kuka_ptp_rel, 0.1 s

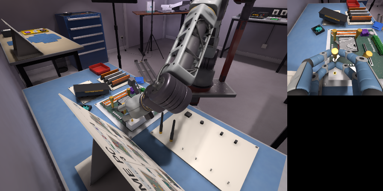R joints 29 40 82 -46 80 -145, 750 -436 75, -53 -51 -68, -70 72 1, 13, tips 18 -15 147, 18 14 146, -18 8 144, -18 -7 144. Torso joints 260. Base. Camera 1159 -365 439, -81 -1 -59, -1 100 -1

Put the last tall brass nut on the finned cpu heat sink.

GRIP(0.0)
